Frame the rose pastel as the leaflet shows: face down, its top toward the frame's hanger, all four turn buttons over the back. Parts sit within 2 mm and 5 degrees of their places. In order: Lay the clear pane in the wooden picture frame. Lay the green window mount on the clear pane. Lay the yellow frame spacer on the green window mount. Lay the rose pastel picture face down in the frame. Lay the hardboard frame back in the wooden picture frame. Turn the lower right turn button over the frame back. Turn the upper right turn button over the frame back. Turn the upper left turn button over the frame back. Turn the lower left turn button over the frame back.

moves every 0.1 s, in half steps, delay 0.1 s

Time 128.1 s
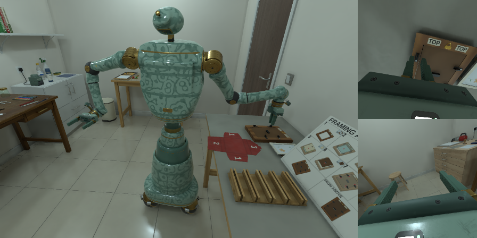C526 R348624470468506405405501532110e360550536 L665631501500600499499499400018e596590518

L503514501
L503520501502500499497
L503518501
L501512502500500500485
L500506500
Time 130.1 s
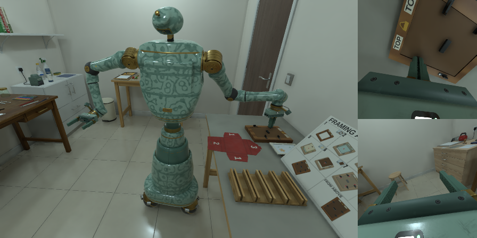C526 R347624470468506405405501532110e360550536 L662634497501600499401501486003e596587525

L497512502501524502500
hold
hold
L500496500502502499500
L500490500
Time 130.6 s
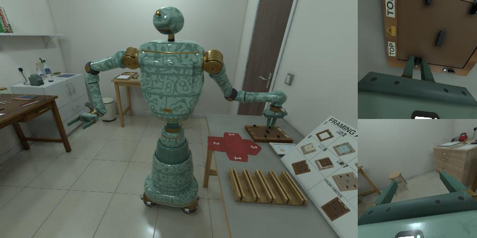C526 R348624470468506405405501532110e360550536 L661636498500600500400500507018e595587526

L500484500500502500500
L492478502500514500500
L481478504500530500500
L469486506500554500500e481500522
L461494508499572503500e473506525
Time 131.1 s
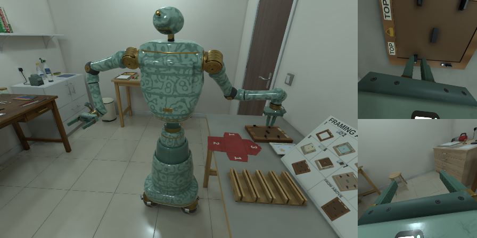C526 R348624470468506405405501532110e360550536 L659632498501600500402501519018e595586529

L457498508499580503500e469506527
L455498509500582500500e466504526
L455498509500582500500e465504524
L455500509501580502500e467504523
L457500508501582502500e466504521
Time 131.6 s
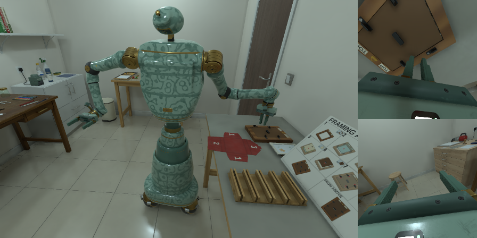C526 R348624470468506405405501532110e360550536 L648631500501600500439501580018e586587536

L458498507499578503500e467502519
L464498506499564503500
L475500505500544500500
L489500501500522500500
L498500501
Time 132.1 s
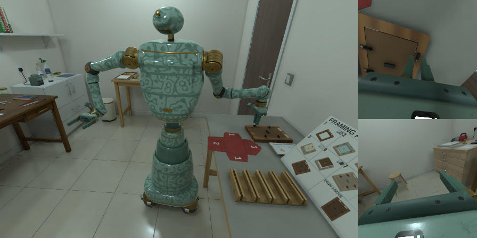C526 R348624470468506405405501532110e360550536 L638630502500600500498500600018e578587540

hold
hold
L500504500
L500508500
L498516501
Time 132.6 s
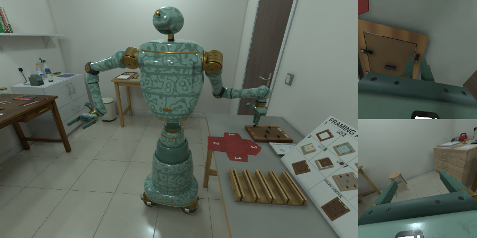C526 R348624470468506405405501532110e360550536 L637631502500600500501500600018e578588540

L499520503498500501497
L501516502
L501510502500500500485
L500506500
hold
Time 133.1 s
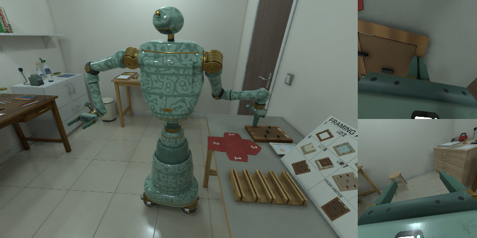C526 R348624470468506405405501532110e360550536 L637635502500600499501501600003e576589539

L500506500500494500500
L499508498500486500500e494510490
L500510496500466500500e495512487
L501512493500444500500e498512488
L502512492500430500500e499510487
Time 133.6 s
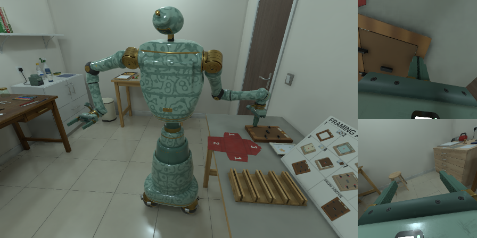C526 R347624470468506405405501532110e360550536 L637635502500600499489501599003e576590538

L504512491500422500500e500510484
L506510490500420500500e500510484
L507510492501420502500e502512483
L508510493500420500500e502510483
L510510494500420500500e500510484
